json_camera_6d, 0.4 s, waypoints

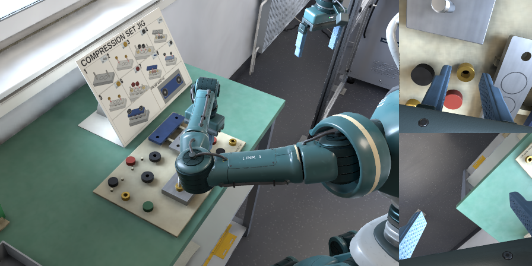R 333 -243 1192, -5 74 67, -90 26 -35, 110. L 9 33 1294, -5 74 67, -86 -37 34, 38. Base. Camera 933, 5 -74 -67
{"right": {"position": [0.333, -0.243, 1.192], "rotation": [0.432, 0.625, -0.650, -0.900, 0.256, -0.352], "gripper": 0.110}, "left": {"position": [0.009, 0.033, 1.294], "rotation": [-0.503, 0.558, -0.660, -0.863, -0.371, 0.343], "gripper": 0.038}, "base": [0.000, 0.000, 0.000]}

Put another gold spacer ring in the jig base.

{"right": {"position": [0.333, -0.242, 1.192], "rotation": [0.432, 0.625, -0.650, -0.900, 0.257, -0.352], "gripper": 0.110}, "left": {"position": [0.009, 0.044, 1.305], "rotation": [-0.503, 0.558, -0.660, -0.863, -0.372, 0.343], "gripper": 0.038}, "base": [0.000, 0.000, 0.000]}
